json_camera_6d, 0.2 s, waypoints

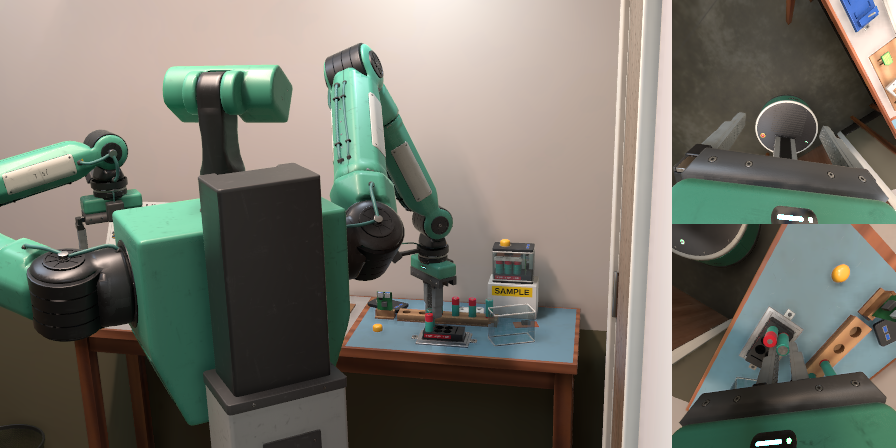R 216 192 1979, 4 96 28, -48 -23 85, 16. L -430 59 1758, 5 96 28, 91 -15 38, 110. Camera 806, -5 -96 -28
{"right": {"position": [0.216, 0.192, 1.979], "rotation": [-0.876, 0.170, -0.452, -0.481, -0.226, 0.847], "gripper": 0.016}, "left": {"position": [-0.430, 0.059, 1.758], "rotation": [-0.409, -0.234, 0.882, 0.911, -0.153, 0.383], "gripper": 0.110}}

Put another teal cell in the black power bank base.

{"right": {"position": [0.216, 0.195, 1.980], "rotation": [-0.876, 0.171, -0.452, -0.481, -0.226, 0.847], "gripper": 0.000}, "left": {"position": [-0.430, 0.059, 1.758], "rotation": [-0.410, -0.234, 0.881, 0.911, -0.154, 0.383], "gripper": 0.110}}
